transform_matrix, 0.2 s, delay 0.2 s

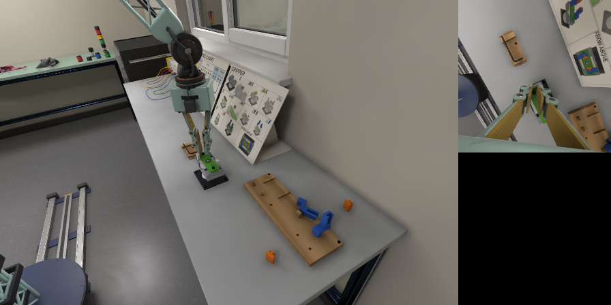R 882 -110 96, 0 0 -100, 84 -54 0, 14. Base. Camera 696 -780 557, 32 75 -58, 89 -45 -8
matrix: 0.536 0.844 0.000 0.882 0.844 -0.536 0.002 -0.110 0.002 -0.001 -1.000 0.096; gripper: 0.014
base: 0.000 0.000 0.000

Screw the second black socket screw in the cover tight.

matrix: 0.159 0.987 0.001 0.878 0.987 -0.159 0.002 -0.108 0.002 0.000 -1.000 0.095; gripper: 0.000
